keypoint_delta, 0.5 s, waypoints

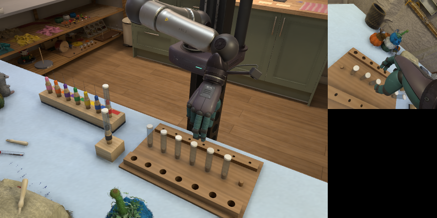R 125 502 596, 0 100 0, -51 0 -86, 53, tips 15 12 124, 24 81 125, 7 81 125, -10 40 66, -21 39 59. Base. Camera 666, 1 58 81, 100 -1 0

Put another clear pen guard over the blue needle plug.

R568525456499501500499501500t500500500i500500500l500500500 B500500500
